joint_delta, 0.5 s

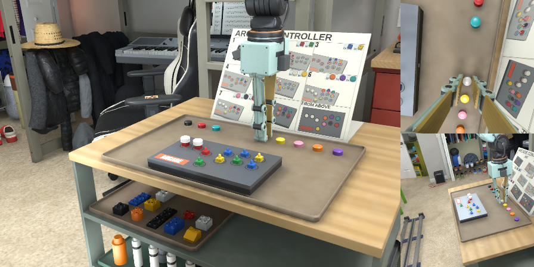R joints -8 62 77 0 41 -81, 957 137 31, 0 0 -100, 100 -1 0, 23. Torso joints 150. Camera 35 -286 418, 77 53 -36, 55 -83 -4

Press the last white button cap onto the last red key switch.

R499482509500508501477
